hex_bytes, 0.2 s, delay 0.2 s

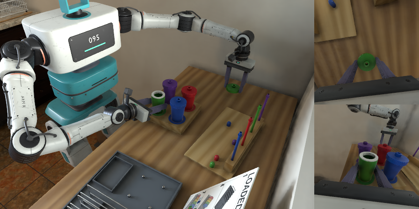R 13 654 840, 66 31 69, 72 0 -69, 56. L 391 673 998, 0 100 0, -78 0 63, 68. Base. Camera 1578, 0 62 79, 100 -1 0

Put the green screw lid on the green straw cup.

800800800800800800A3F8AD8637298008008008C0800800800
